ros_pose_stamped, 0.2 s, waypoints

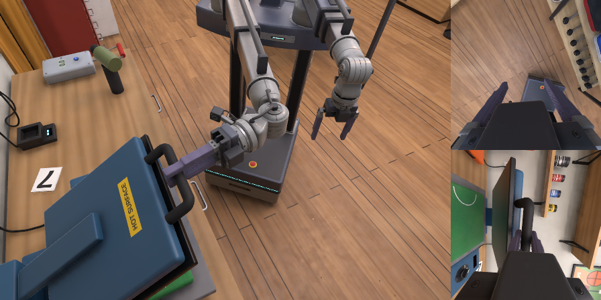R 954 56 1170, 82 -57 -3, 2 -2 100, 20. L 518 340 939, 0 0 -100, 34 -94 0, 80. Camera 1193 249 1596, -60 -22 -77, -35 94 -1
right_pose: {position: {x: 0.9536, y: 0.0555, z: 1.1696}, orientation: {x: 0.638, y: 0.329, z: 0.324, w: 0.616}}
right_gripper: {position: 0.0197}
left_pose: {position: {x: 0.5185, y: 0.3405, z: 0.9387}, orientation: {x: 0.985, y: 0.172, z: 0.000, w: 0.002}}
left_gripper: {position: 0.0800}

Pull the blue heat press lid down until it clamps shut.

right_pose: {position: {x: 0.9385, y: 0.0687, z: 1.1237}, orientation: {x: 0.700, y: 0.349, z: 0.299, w: 0.547}}
right_gripper: {position: 0.0002}
left_pose: {position: {x: 0.5189, y: 0.3401, z: 0.9387}, orientation: {x: 0.985, y: 0.172, z: -0.001, w: 0.002}}
